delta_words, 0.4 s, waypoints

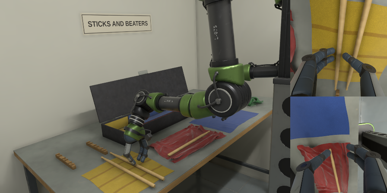R 344 403 1115, 0 100 0, 66 0 -75, 39, tips 0 -29 145, 12 28 147, -12 28 147. L -69 457 832, 0 100 0, -73 0 -69, 19, tips 0 18 145, 12 -18 146, -12 -18 146. Base. Camera 1295, -2 24 97, 100 8 0

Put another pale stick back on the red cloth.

R right 0 open 1t500500500i500500500m500500501 L down 22 open 1t500500500i500500500m500500500 B500500500
